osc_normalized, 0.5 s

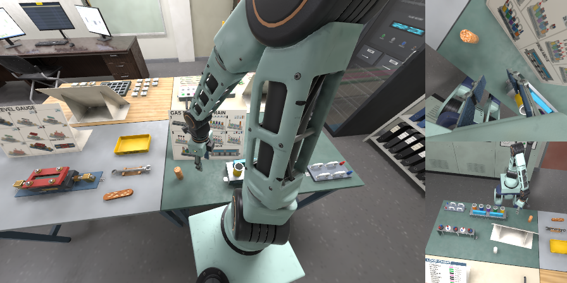R 325 64 175, 0 -1 -100, 76 -65 0, 60. Base. Head -16 52. Camera -8 114 754, 59 -17 -79, -28 -96 0

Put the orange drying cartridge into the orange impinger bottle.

[0.149, 0.698, -0.068, 0.000, 0.000, 0.000, 0.13, 0.000, 0.000, 0.000, 0.000, 0.000]
